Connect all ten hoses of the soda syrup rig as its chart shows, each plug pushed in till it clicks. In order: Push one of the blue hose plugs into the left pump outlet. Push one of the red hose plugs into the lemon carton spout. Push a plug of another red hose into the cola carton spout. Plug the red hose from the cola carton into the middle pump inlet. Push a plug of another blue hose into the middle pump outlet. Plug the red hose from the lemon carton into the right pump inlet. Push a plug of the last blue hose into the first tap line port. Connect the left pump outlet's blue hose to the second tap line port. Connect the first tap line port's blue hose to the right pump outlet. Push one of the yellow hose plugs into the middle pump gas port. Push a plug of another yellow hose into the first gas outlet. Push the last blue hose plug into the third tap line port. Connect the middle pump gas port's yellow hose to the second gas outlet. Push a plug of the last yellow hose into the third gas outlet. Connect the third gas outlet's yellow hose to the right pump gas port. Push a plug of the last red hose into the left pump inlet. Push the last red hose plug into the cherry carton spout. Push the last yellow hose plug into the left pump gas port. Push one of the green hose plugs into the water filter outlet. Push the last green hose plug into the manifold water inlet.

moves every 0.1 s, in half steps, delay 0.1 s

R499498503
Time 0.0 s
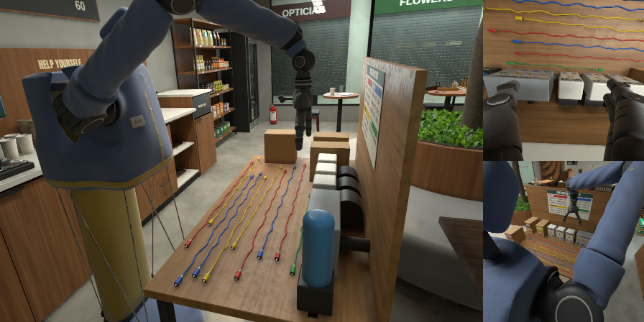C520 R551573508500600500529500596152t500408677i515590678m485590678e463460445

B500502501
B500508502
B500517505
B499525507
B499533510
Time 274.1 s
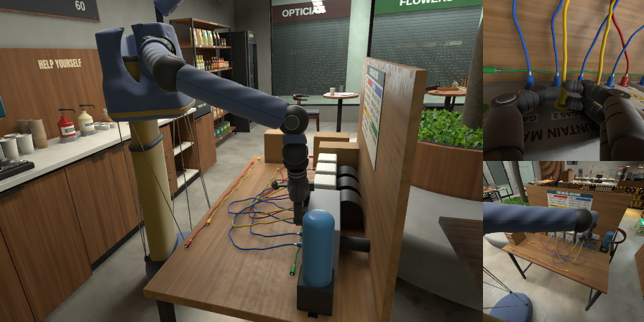C520 R544634470513597520525478594004t500485659i515510661m485513660e441511499

R508490500
R504488501
R511488501
R518490498
R522490497
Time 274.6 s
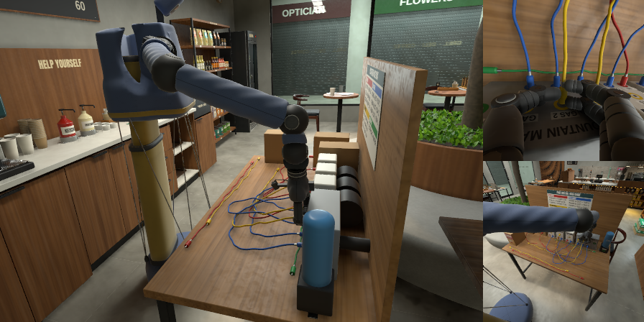C520 R544634470512597520526478594004t500485659i515510661m485513660e440510498

R524490497
hold
R522490495
hold
hold
R516490497
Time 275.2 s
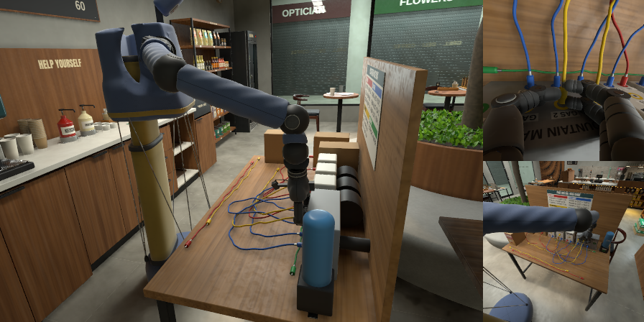C520 R544634470512597520525478594004t500485659i515510661m485513660e442511499

R510490499
R503490501
R494490506
R486490509
R480492510
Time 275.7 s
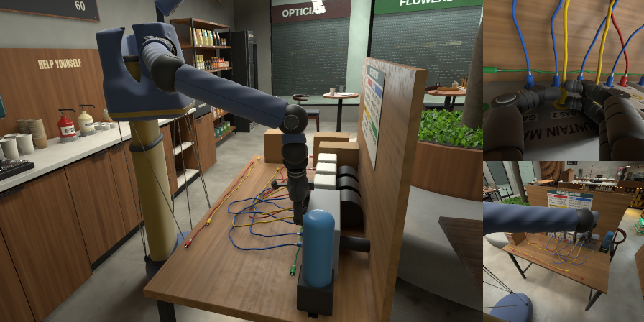C520 R544634470513597520525478594004t500484659i515510661m485512660e439510498

R476492512
R478492511
hold
hold
hold
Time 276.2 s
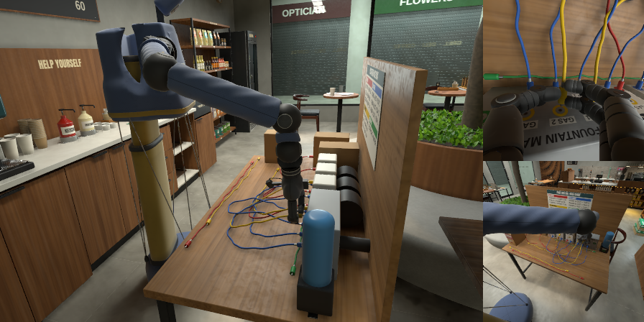C520 R540633472513597520526477594004t500484659i515510661m485512660e434509496

hold
hold
hold
R494486502
R489478499
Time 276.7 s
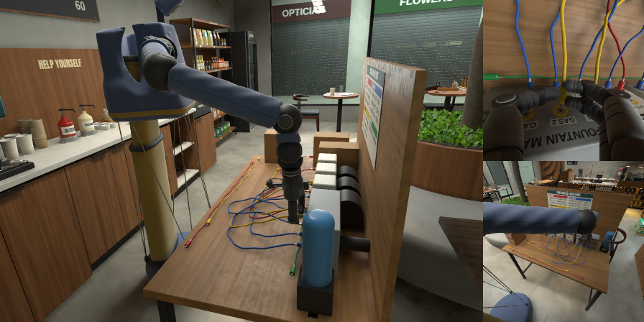C520 R540633472513597520526477594004t500484659i515510661m485512660e434509496

R481464500
R469454501
R451448503
R437450505500502500500
R430464499500510500500
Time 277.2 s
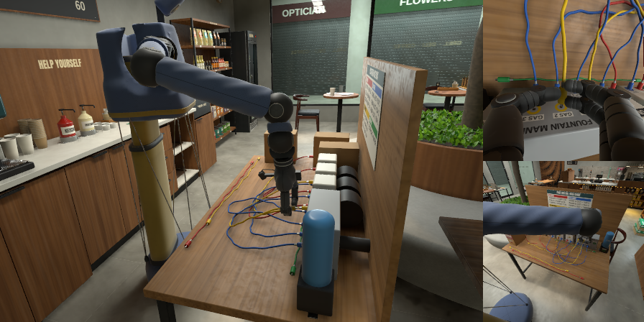C520 R532624471513597519526478594004t500484659i515510661m485512660e425504493

R432482492498518501500
R437504480497528503500
R437518472497536503500
R429528461497544503500
R419528454495550504500
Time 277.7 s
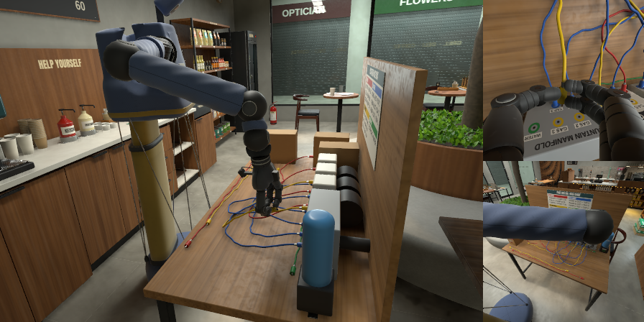C520 R516624466515598513547481586004t500484659i515510661m485512660e408498489

R412526452494556506500
R409522451494558506500
R411522450494558506500
R411524448494558508500
R413526450494558508500
